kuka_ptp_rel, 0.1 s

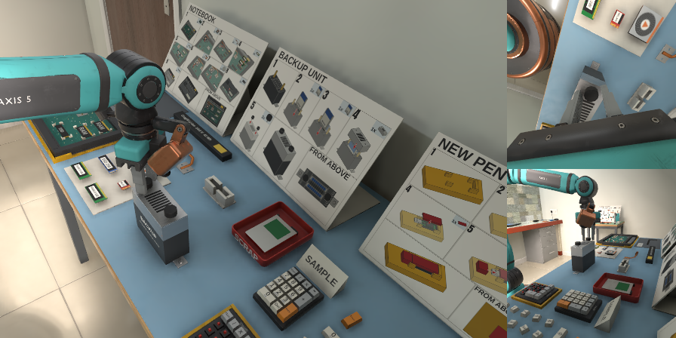R joints 11 -4 107 0 77 63, 600 -108 131, -1 0 -100, 96 28 -1, 34. Camera 186 -557 651, 70 35 -63, 50 -86 8

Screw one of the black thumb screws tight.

PTP_REL {A1 0.20, A2 0.05, A3 -0.04, A4 0.49, A5 0.06, A6 -12.30}
